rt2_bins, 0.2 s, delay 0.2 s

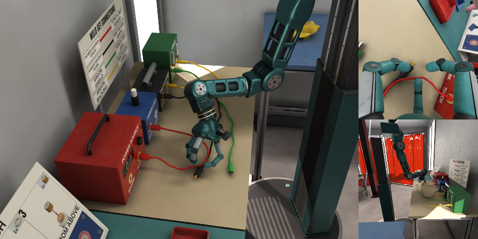R 443 233 53, 37 56 -74, 93 -17 34, 37, tips 0 -27 136, 23 13 136, -23 14 136. Base. Camera 543 1099 943, -5 -78 -62, -99 10 -5

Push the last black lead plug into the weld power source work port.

0 138 143 123 128 128 128 184 128 126 128 129 129 128 127 129 128 128 128 128
